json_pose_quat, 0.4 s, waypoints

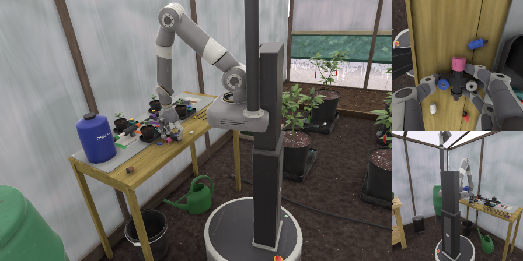R 452 7 18, 0 0 -100, 99 -17 0, 78, tips 0 -52 176, 30 22 178, 0 50 178, -30 21 178. Base. Camera -312 1227 794, 39 -79 -47, -91 -39 -11
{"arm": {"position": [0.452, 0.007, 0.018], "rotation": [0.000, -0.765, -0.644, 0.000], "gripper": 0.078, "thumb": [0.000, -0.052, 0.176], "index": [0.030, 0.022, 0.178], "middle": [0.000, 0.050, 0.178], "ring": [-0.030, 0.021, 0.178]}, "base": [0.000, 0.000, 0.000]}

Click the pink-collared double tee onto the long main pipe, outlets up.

{"arm": {"position": [0.456, -0.007, 0.050], "gripper": 0.063, "thumb": [0.000, -0.029, 0.172], "index": [0.030, 0.009, 0.174], "middle": [0.000, 0.039, 0.177], "ring": [-0.030, 0.006, 0.173]}}
